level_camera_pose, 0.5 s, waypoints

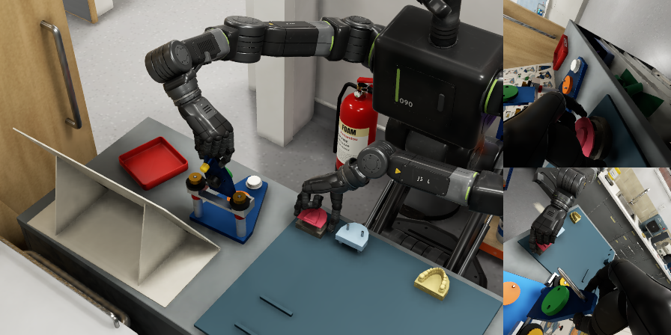R -106 1064 1141, -9 99 -14, 85 0 -53, 20, tips 15 23 124, 14 70 125, 6 45 63, -10 43 56, -22 42 51. L 110 1262 1147, -24 91 -35, 83 0 -56, 49, tips 14 -3 125, 14 -89 126, 6 -45 63, -10 -43 56, -22 -41 52. Base. Camera 1293, -2 69 72, 100 2 0
R473766535491599486585500447020t500500500i500500500m500500500r500500500l500500500 L528815537476591465583500444049t500500500i500500500m500500500r500500500l500500500 B500500500

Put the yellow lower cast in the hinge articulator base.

R473766535491599486585500447005t503523493i504477493 L538802536475591466580500440056t500504500i500494500m500501511r500504508l501502507
